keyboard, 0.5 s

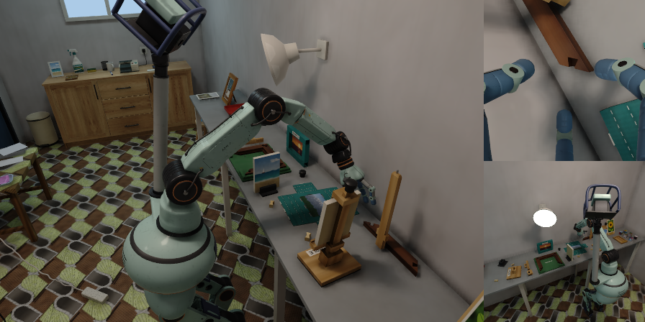R 437 751 968, 39 79 -48, -46 62 64, 65, tips 0 -40 147, 35 20 147, -35 20 147. Base. Camera 1655, -2 49 87, 100 4 0

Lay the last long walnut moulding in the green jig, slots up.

> d21 f16 s33 k2 e4 j1 x1
